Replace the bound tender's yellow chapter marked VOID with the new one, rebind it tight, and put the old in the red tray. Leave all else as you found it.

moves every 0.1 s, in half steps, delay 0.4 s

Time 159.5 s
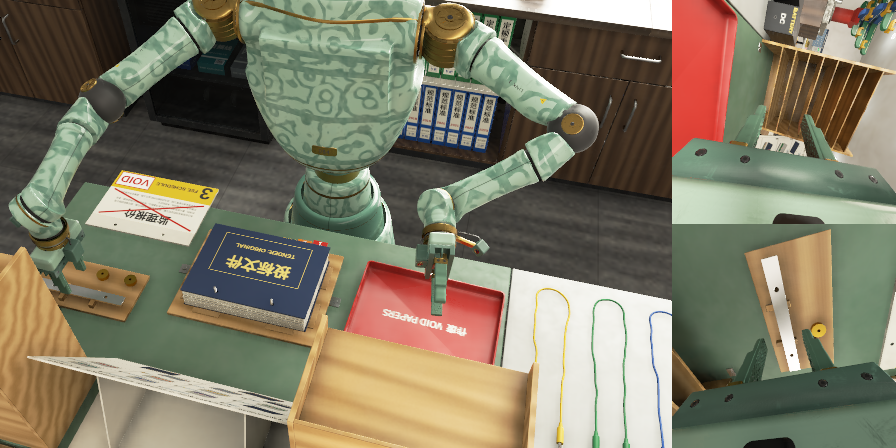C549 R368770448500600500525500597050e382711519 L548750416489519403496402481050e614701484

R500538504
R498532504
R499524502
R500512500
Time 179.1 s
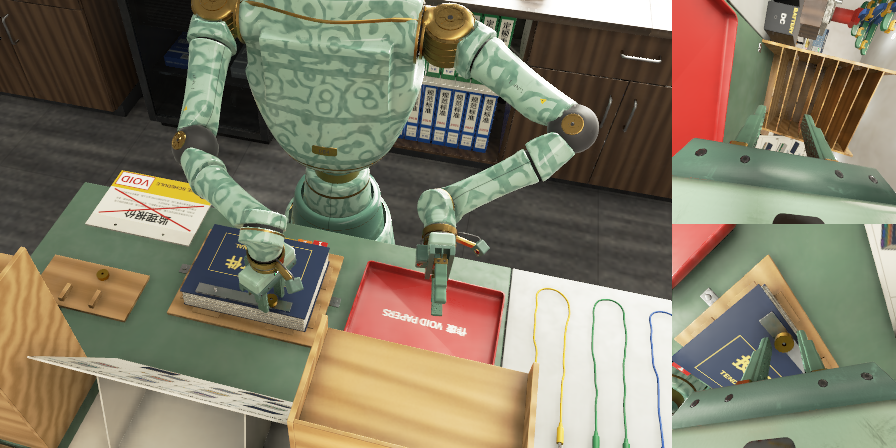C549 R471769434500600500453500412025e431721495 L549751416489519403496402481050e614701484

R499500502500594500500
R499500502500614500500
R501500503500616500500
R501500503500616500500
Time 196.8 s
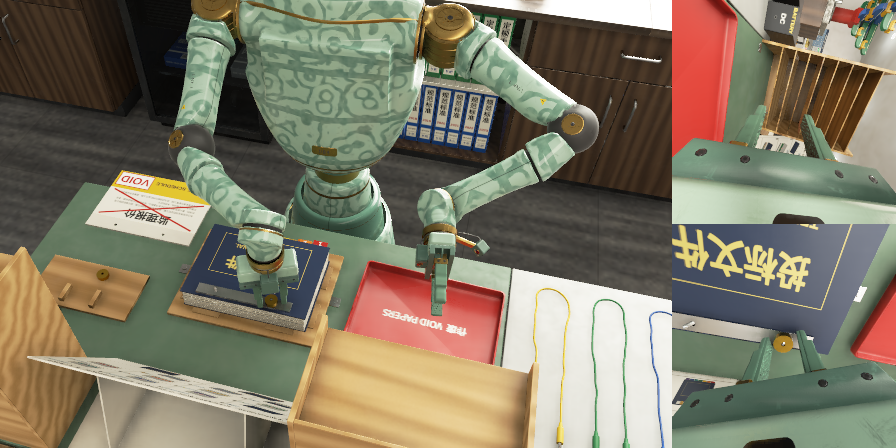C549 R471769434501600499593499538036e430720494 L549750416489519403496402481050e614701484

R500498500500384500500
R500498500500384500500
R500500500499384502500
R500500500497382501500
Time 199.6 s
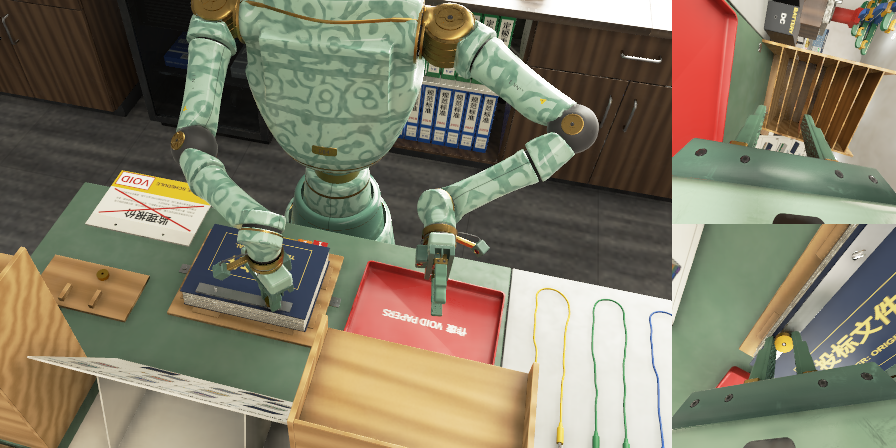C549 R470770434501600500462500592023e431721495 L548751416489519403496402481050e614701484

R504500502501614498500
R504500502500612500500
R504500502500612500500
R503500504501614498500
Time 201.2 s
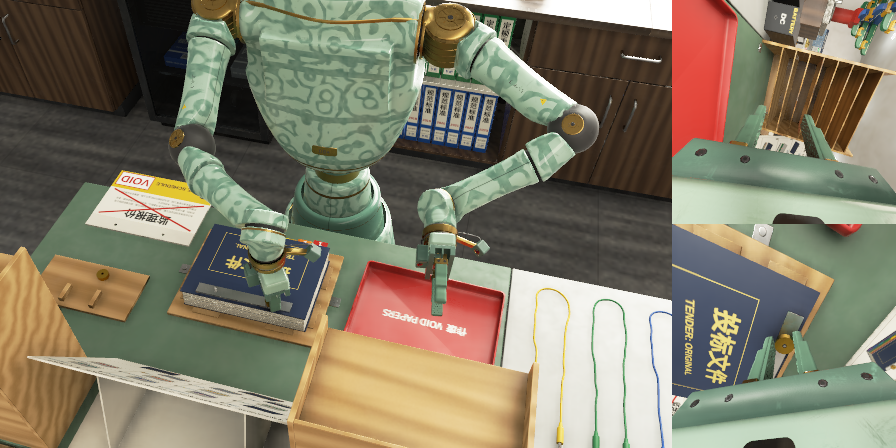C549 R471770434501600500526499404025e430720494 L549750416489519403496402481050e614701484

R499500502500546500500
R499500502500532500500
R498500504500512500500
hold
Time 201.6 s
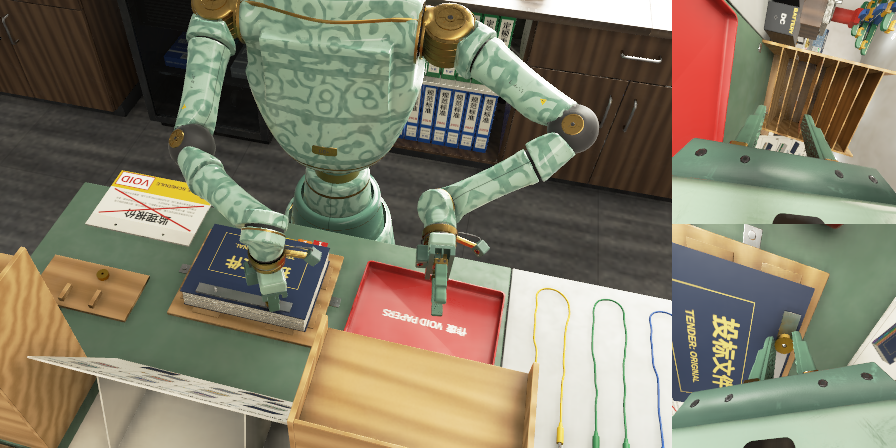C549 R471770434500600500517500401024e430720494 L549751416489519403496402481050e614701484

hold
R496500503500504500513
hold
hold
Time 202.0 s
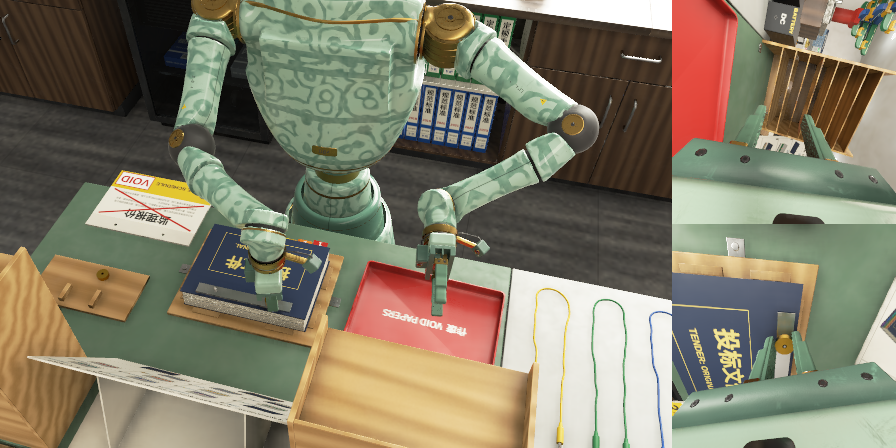C549 R471770434501600499504499400023e430720494 L549751416489519403496402481050e614701484

hold
R499494502502498501500
R491472504502484501500
R476450507500464500507
R447454515499438502500
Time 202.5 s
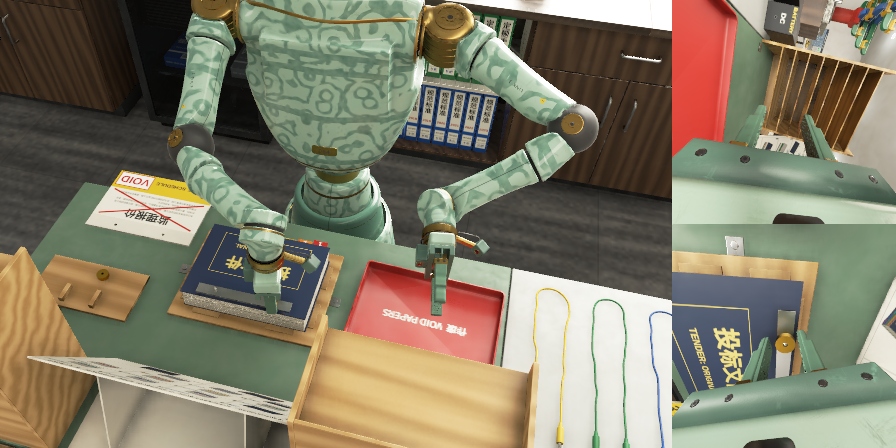C549 R471770434501600499503499400036e430720494 L548750416489519403496402481050e614701484

R419472525502418501500e433508523
R400486531502420501500e425518535
R391494531502432501500e421516542
R389500534502440501500e424514546
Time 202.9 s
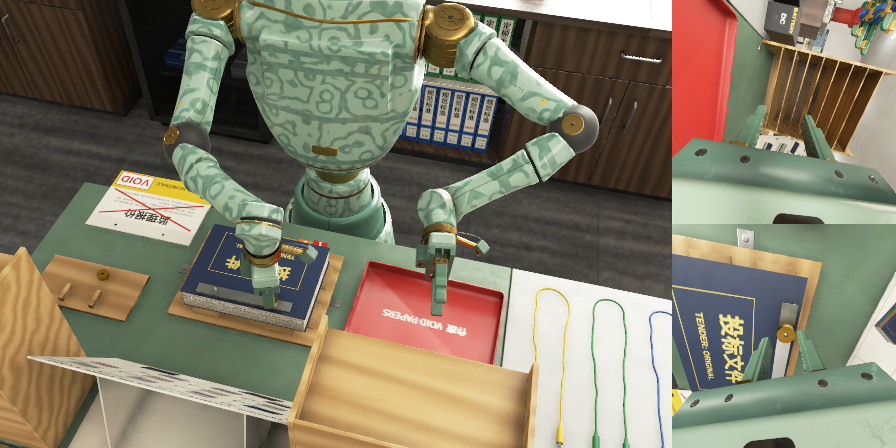C549 R467763435500600499522499403043e423718495 L549750416489519403496402481050e614701484

R389500534503442499500e429512548
R387500533502442501500e437510550
R389500534502442501500e443508551
R389500534502444501500e450508553
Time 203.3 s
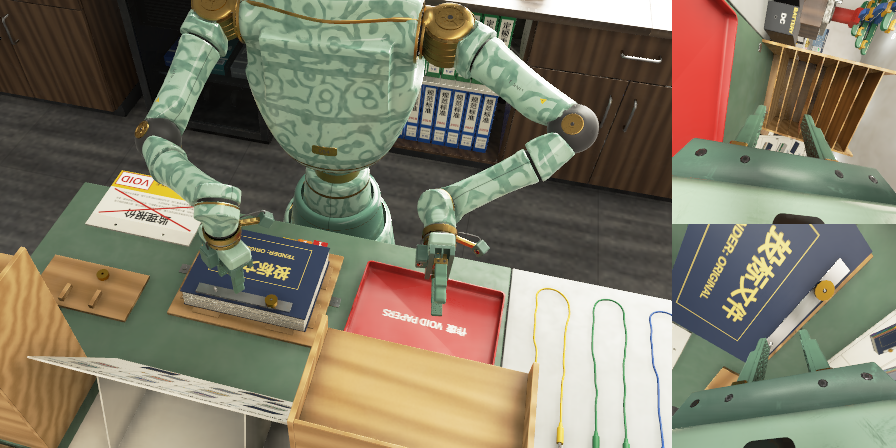C549 R445760441500600499571499430043e406722504 L548751416489519403496402481050e614701484

R389502534502444501500e455506551
R389500534502444501500e460504549
R390500532502444501500e468506544
R393508531502440501500e476510541
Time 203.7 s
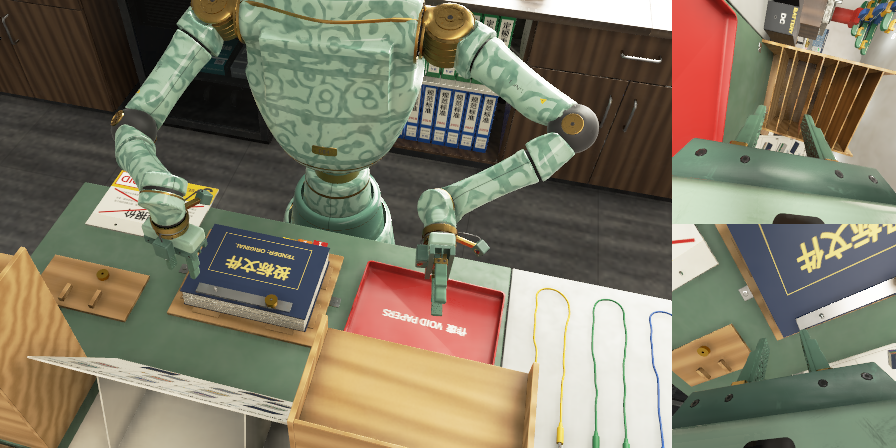C549 R421760449500600499594499467043e393724516 L549750416489519403496402481050e614701484

R396522531501436503500e487516538
R411550527499430502500
R431570523502432501500
R462550512501456503500
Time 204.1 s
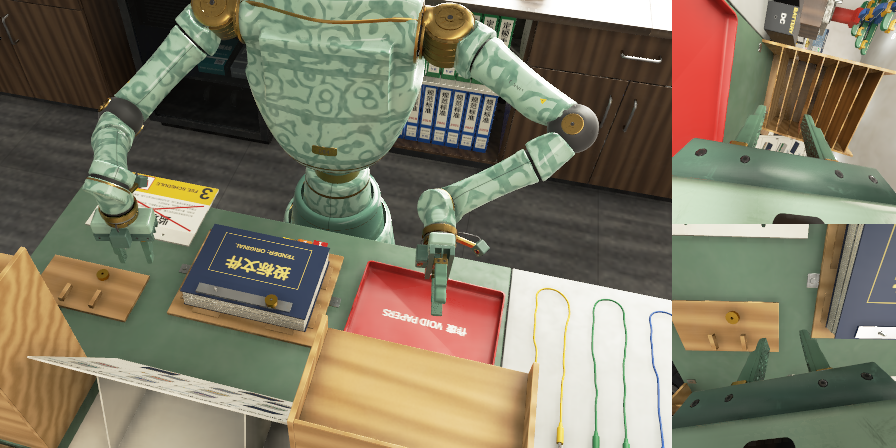C549 R396761455501600499600499510043e385725526 L549751416489519403496402481050e614701484

R489518503
hold
hold
R498528499502500501497
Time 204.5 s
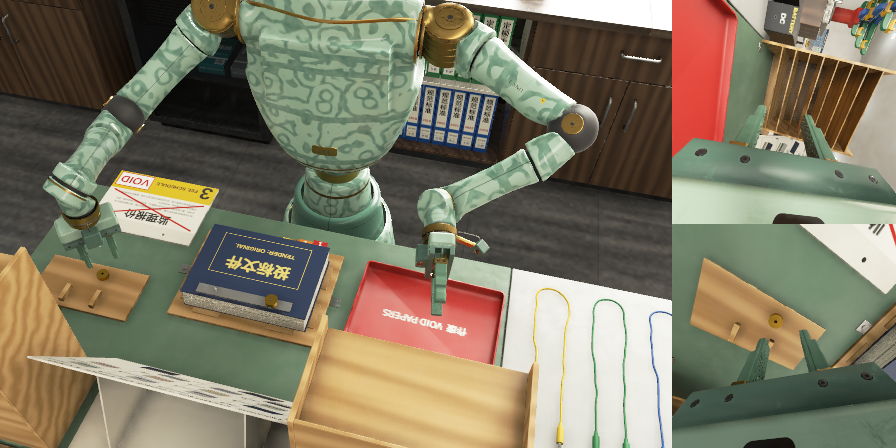C549 R378772461501600500583499555043e386731531 L548750416489519403496402481050e614701484

R496554500
R497554501
R499540502
R501520503
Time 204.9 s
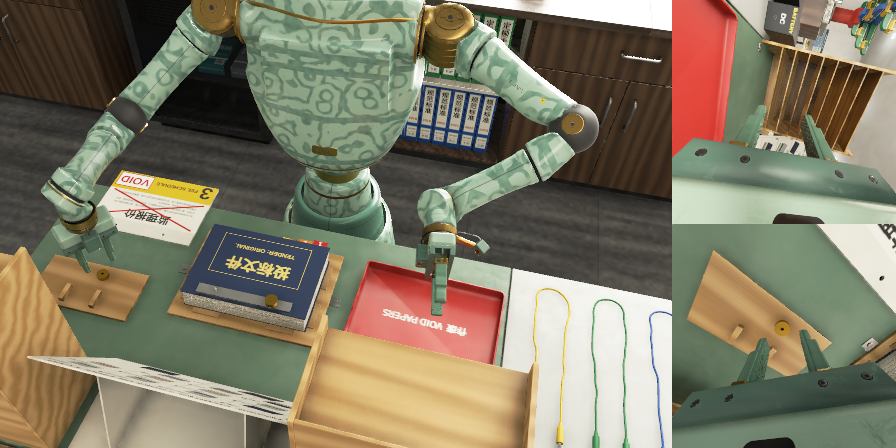C549 R378773461500600499582500558041e387732531 L549750416489519402496402481050e614701484

R502506501
hold
R500498500500500500460
hold
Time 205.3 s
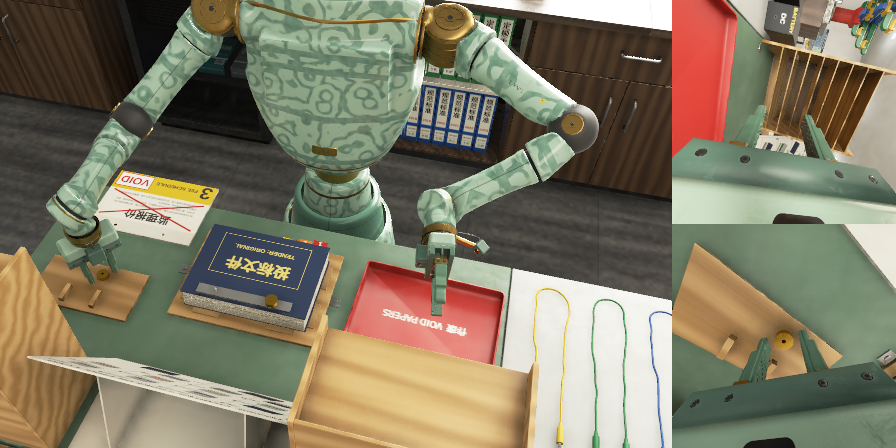C549 R377784461500600501582500558040e389735532 L548750416489519403496402481050e614701484

hold
hold
hold
hold
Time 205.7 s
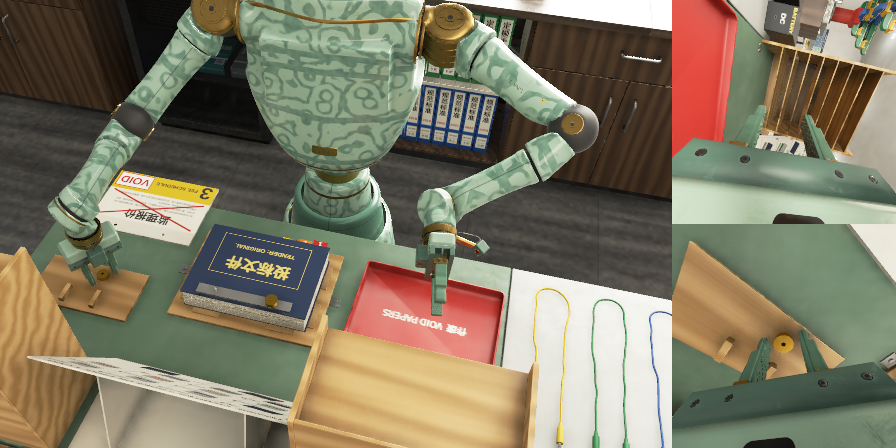C549 R377784461500600500581500558025e389735532 L548750416489519403496402481050e614701484

R507468499500482500500
R515436497500458500500e492488494
R523426494500428500500
R532430490501406498500
R541440488503396499500
R548450487501394498500
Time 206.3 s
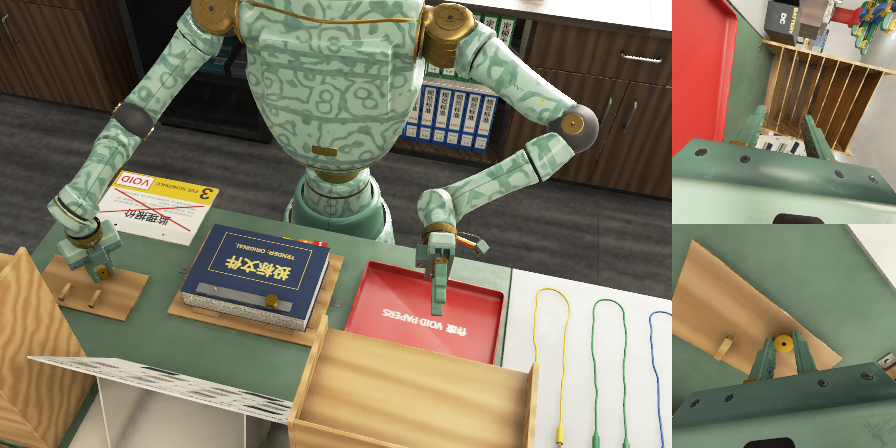C549 R378779461500600500575500566025e388733531 L548750416489519403496402481050e614701484

R555462486501392498500e494476481
R561474483500394500500e495474479
R567484481500396500500e504484475
R574492480501396498500e512492473
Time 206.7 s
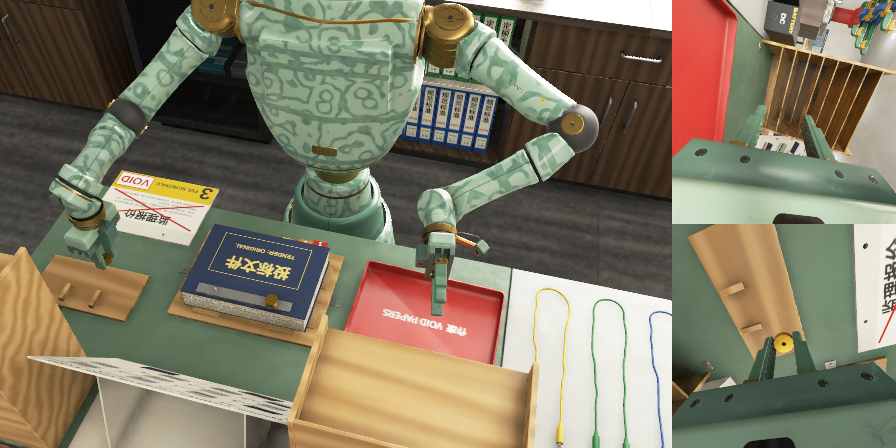C549 R386765458499600500514500599025e387729528 L548750416489519402496402481050e614701484

R577498479501394498500e523500469
R577500479501394498500e528502468
R577500479500394500500e533504468
R578500480500394500500e536502467
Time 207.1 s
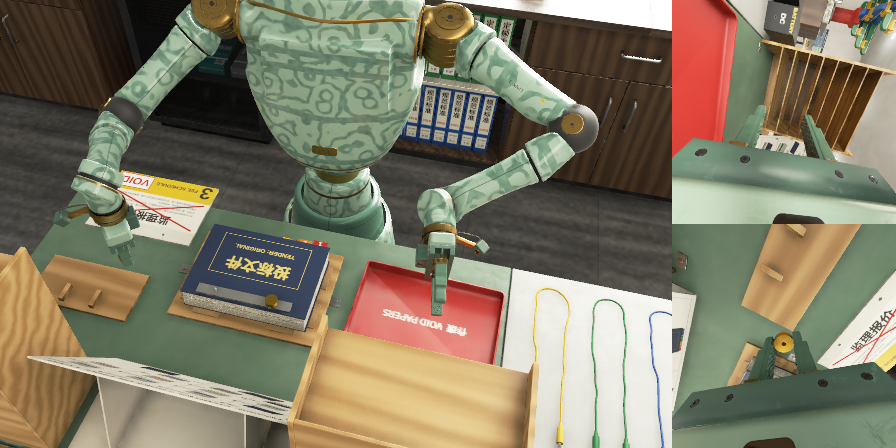C549 R400761455499600500438500578025e388725522 L548751416489519403496402481050e614701484

R578500480501396498500e538502466
R578502480501396498500e540500467
R577500478501394498500e543500466
R571500481498402499500
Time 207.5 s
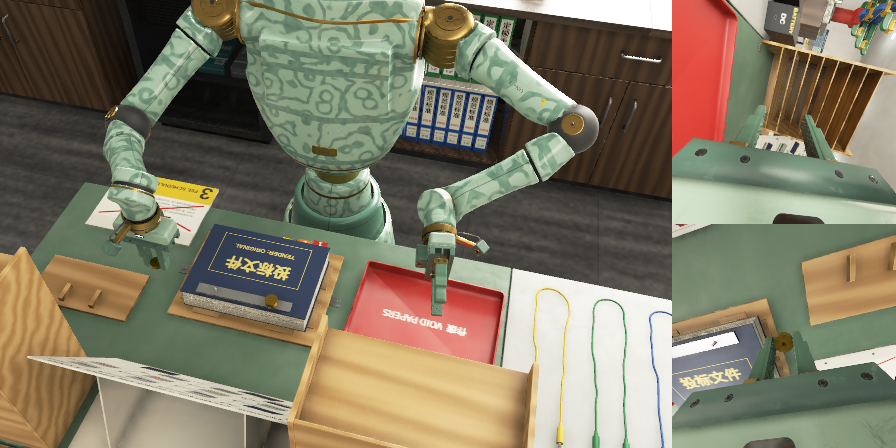C549 R417761450499600500400499508025e395726515 L548750416489519402496402481050e614701484

R544500489498440499500
R515498497500480500500
hold
hold
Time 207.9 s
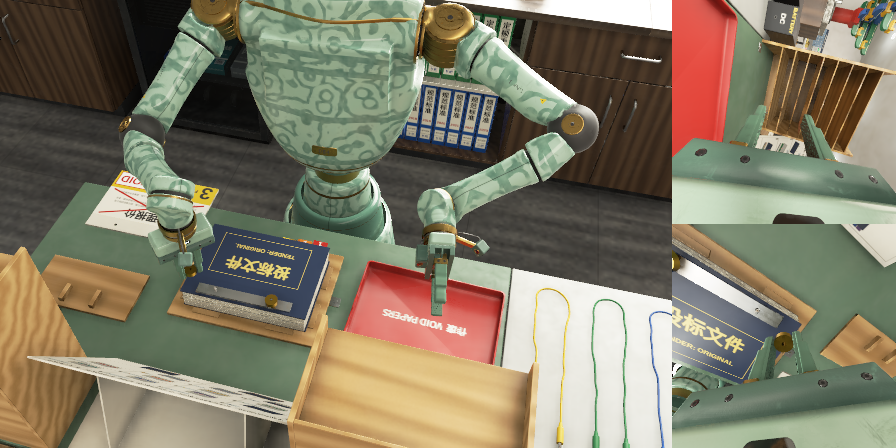C549 R434761445500600501425500434025e405726507 L548751416489519403496402481050e614701484

hold
hold
R506508497500488500500
R513516493501478498500
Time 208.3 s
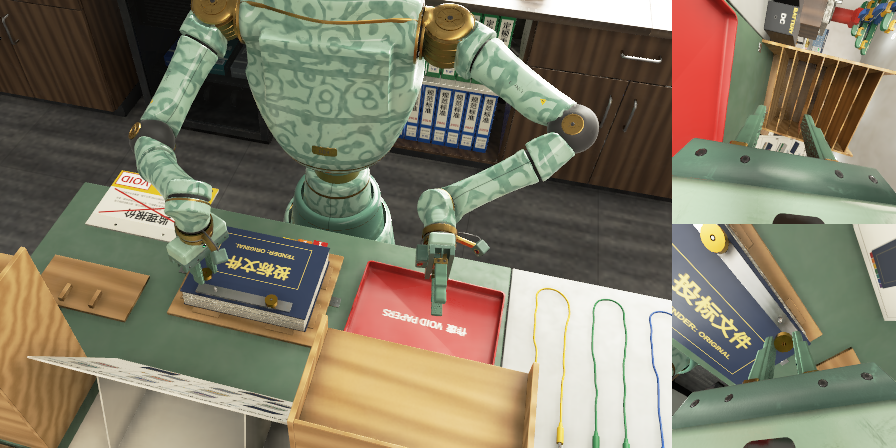C549 R438761444500600500438500422025e407727507 L549750416489519403496402481050e614701484

R516518491501474498500
R515518492500474500500
R509516496500484500500
R503512499
R500512500
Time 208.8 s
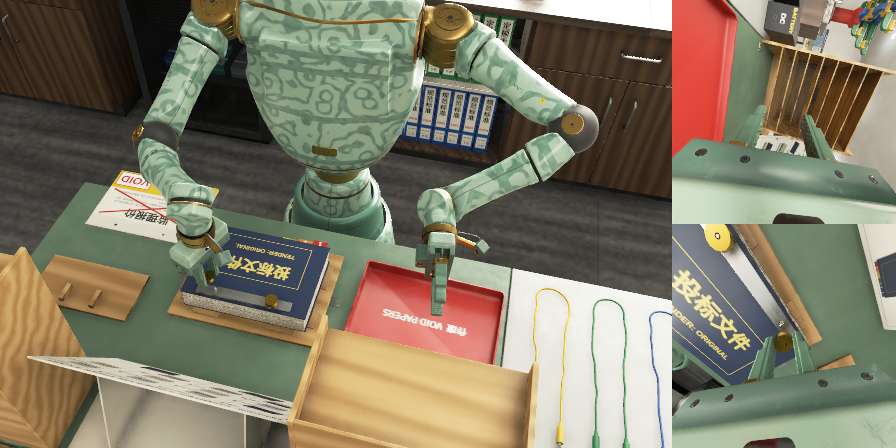C549 R439764443501600501447501415025e410728506 L549750416489519403496402481050e614701484

R500512500
R499512502
R501510503
R499506502
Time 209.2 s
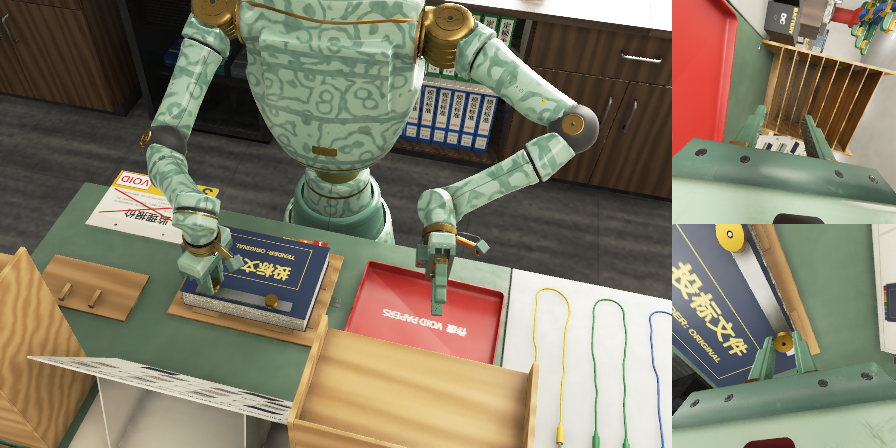C549 R441767442501600501455501411025e413730506 L549750416489519403496402481050e614701484

hold
hold
R501502503499550502500
R501500503499600502500e497498501
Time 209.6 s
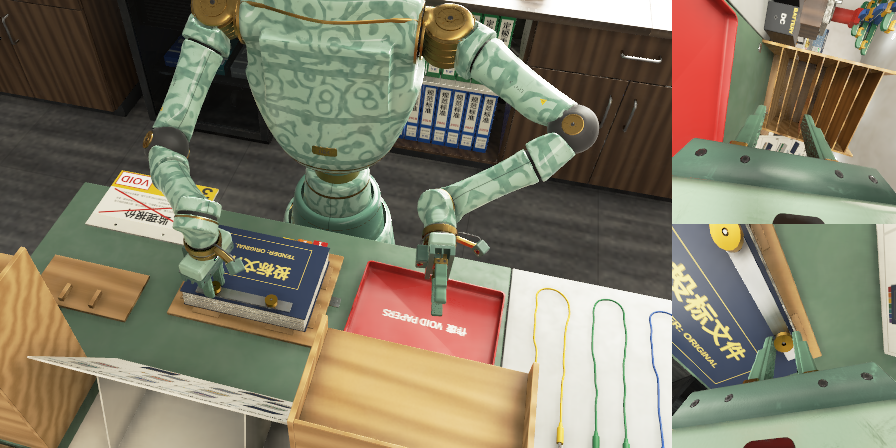C549 R441769442501600501455501411025e413731506 L549750416489519402496402481050e614701484

R501500503500616500500
R501500503499616502500
R503500504499616502500
R503500504499616502500
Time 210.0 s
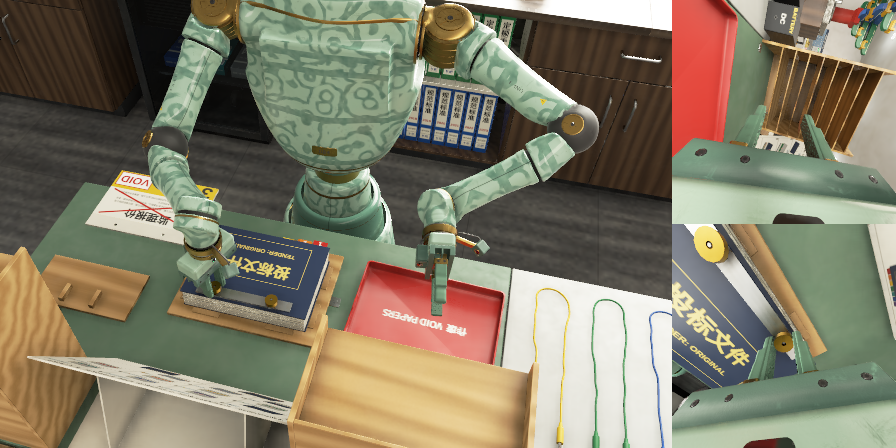C549 R441769442501600500426501433025e413731506 L548751416489519403496402481050e614701484

R503500504500616500500e496496498
R503500504500616500500
R504500502500616500500
R504500502500616500500
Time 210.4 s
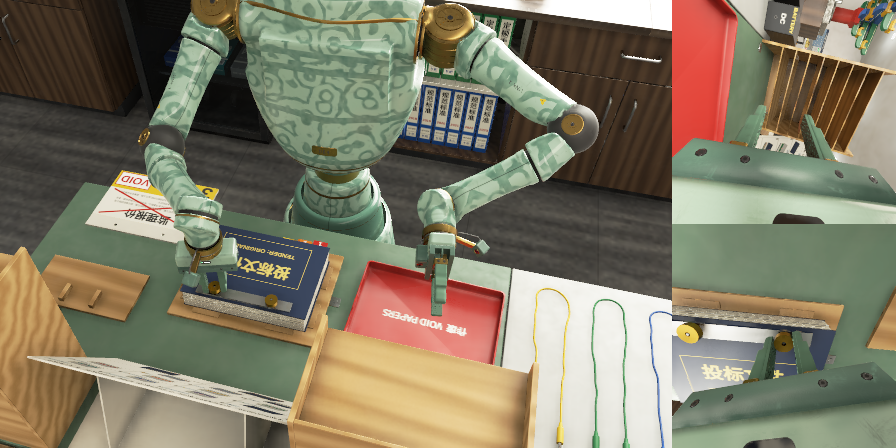C549 R442769442500600500401500516025e411729506 L548751416489519403496402481050e614701484

R504500502500616500500e497494496
R504500502500616500500
R504500502500616500500
R504500502500616500500
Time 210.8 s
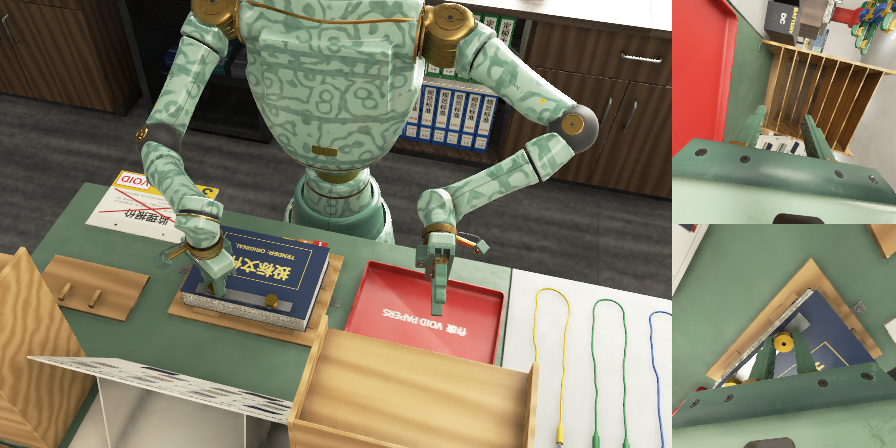C549 R442769442500600500450500587025e409727506 L548750416489519403496402481050e614701484

R504500502500614500500e496494498
R504500502500614500500
R504500502499616502500
R504500502499618502500
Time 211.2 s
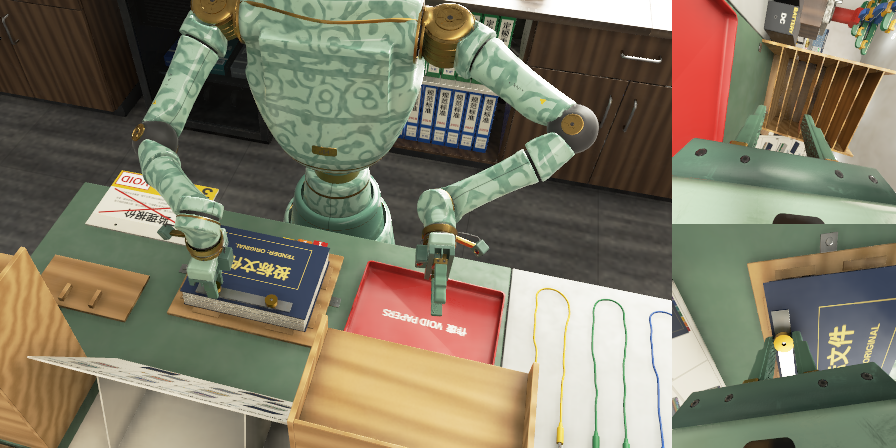C549 R442769442500600501537499593025e408725505 L548750416489519403496402481050e614701484

R503500504500616500500e496496500
R503500504500616500500
R503500504500616500500
R503500504500616500500
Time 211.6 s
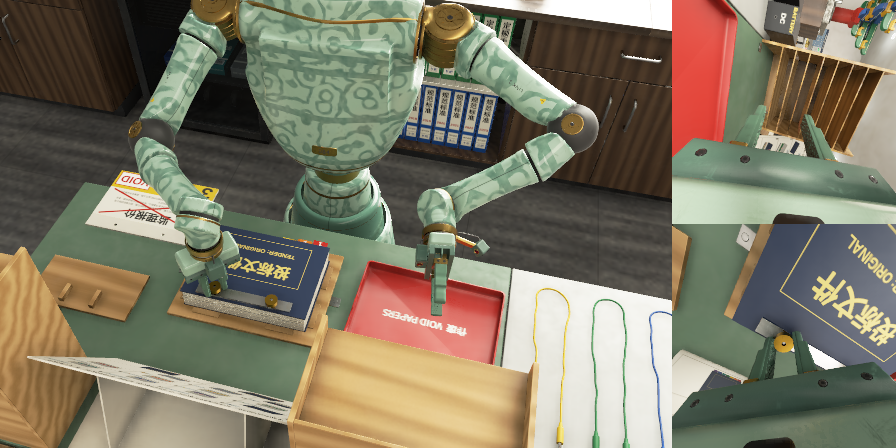C549 R442769442500600501595500530025e407723504 L548750416489519403496402481050e614701484

R503500504500616500500
R503500504499616502500
R503500504499616502500e496496500
R503500504500606500500
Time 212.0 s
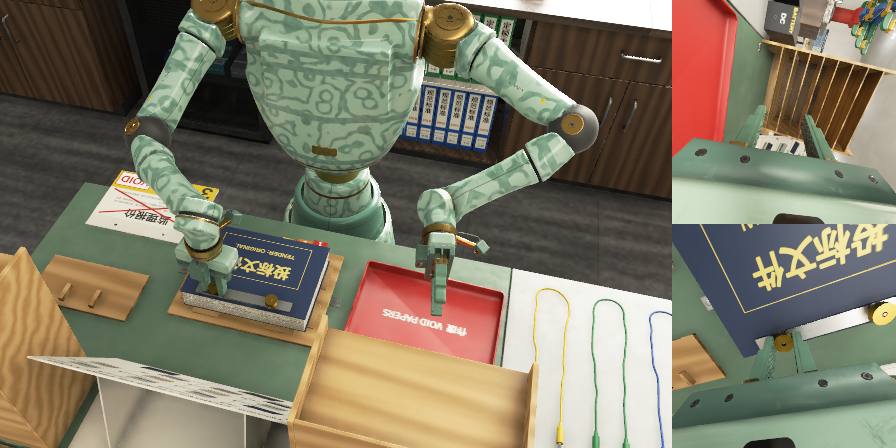C549 R441769442500600501583500445025e405721504 L548750416489519403496402481050e614701484

R504500505498566499500
hold
hold
R503500504501500498500
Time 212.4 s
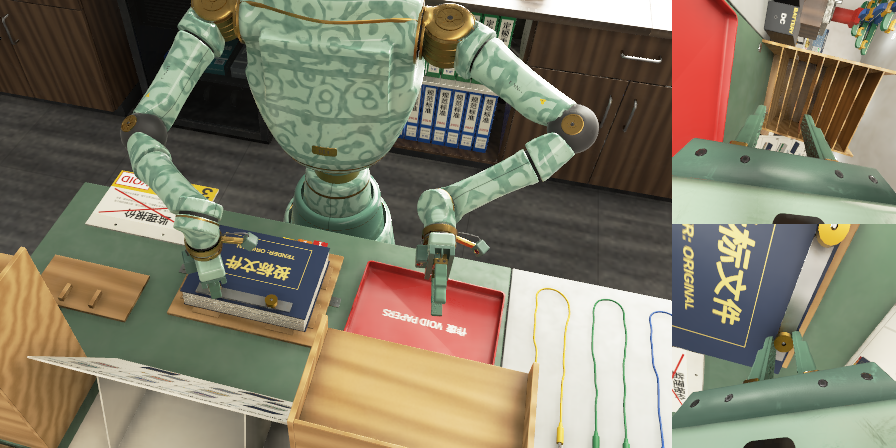C549 R441769442500600501513501401024e404719504 L548751416489519403496402481050e614701484

hold
hold
R503500504500498500511
hold
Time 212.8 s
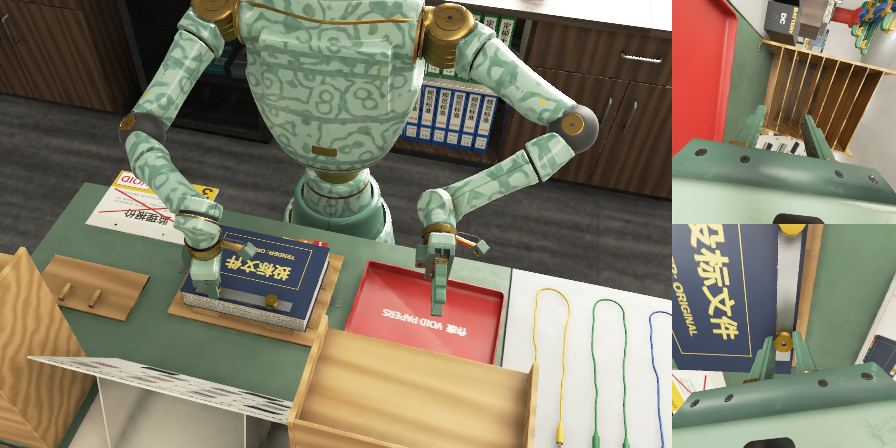C549 R441770442500600500502500400024e404719504 L548751416489519403496402481050e614701484

hold
hold
R500498500501490498500
R500498500501450498500
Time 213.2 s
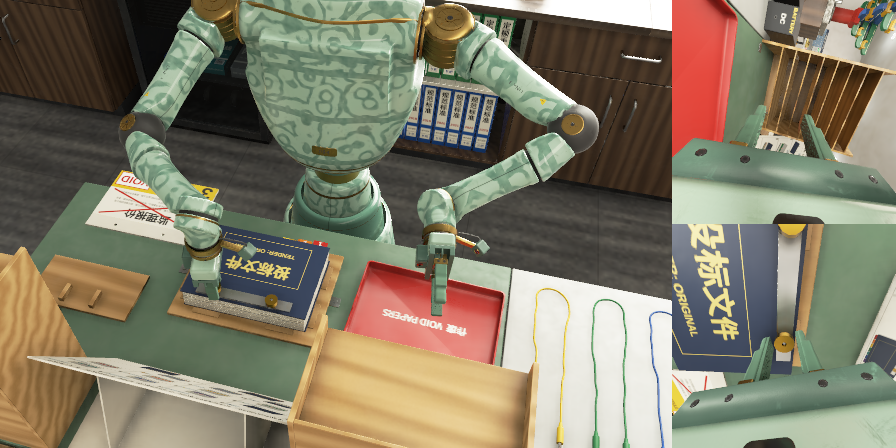C549 R442770442500600500502500400035e404719504 L549750416489519403496402481050e614701484

R502498501500406500500
R499500502500388500500
R499500502500384500500e510514503
R500498500500382500500
